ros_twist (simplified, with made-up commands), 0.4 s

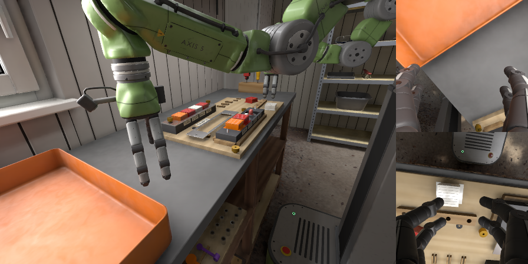R 343 -114 950, 0 1 -100, -15 99 1, 55, tips 19 -35 146, 18 35 146, -18 35 146, -18 -35 146. L 413 597 967, 0 0 -100, 83 -56 0, 126, tips 18 74 147, 18 -74 147, -18 -74 147, -18 74 147. Base. Camera 144 801 1152, 52 -75 -40, -83 -55 -6

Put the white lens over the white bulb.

right_twist: {linear: {x: -0.008, y: -0.060, z: -0.078}, angular: {x: 0.00, y: 0.01, z: -0.24}}
right_gripper: {position: 0.055}
right_thumb: {thumb_x: 0.000, thumb_y: 0.000, thumb_z: 0.000}
right_index: {index_x: 0.000, index_y: 0.000, index_z: 0.000}
right_middle: {middle_x: 0.000, middle_y: 0.000, middle_z: 0.000}
right_ring: {ring_x: 0.000, ring_y: 0.000, ring_z: 0.000}
left_twist: {linear: {x: 0.000, y: 0.000, z: 0.000}, angular: {x: 0.00, y: 0.00, z: 0.00}}
left_gripper: {position: 0.126}
left_thumb: {thumb_x: 0.000, thumb_y: 0.000, thumb_z: 0.000}
left_index: {index_x: 0.000, index_y: 0.000, index_z: 0.000}
left_middle: {middle_x: 0.000, middle_y: 0.000, middle_z: 0.000}
left_ring: {ring_x: 0.000, ring_y: 0.000, ring_z: 0.000}
cmd_vel: {linear: {x: 0.000, y: 0.000}, angular: {z: 0.000}}
